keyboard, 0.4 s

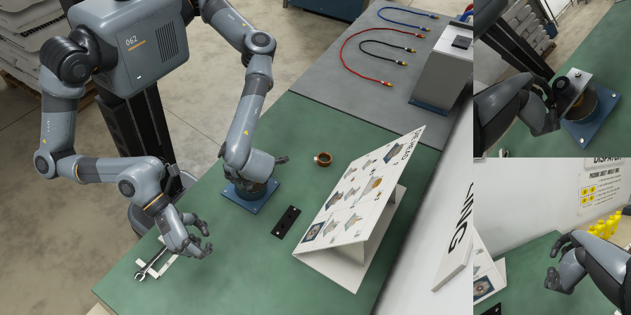R -85 735 372, 71 70 7, 11 -1 -99, 9, tips 17 28 108, 26 64 109, 6 44 75, -13 40 66. L -5 827 615, 2 100 0, 56 -1 -83, 8, tips 18 -29 108, 25 -64 109, 6 -44 74, -13 -40 66. Base. Camera 918, -2 76 65, 100 3 0

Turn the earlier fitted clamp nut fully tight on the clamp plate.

R> x1 L> s2 k1 q44 x1 index 0 1 0 ring 0 0 1
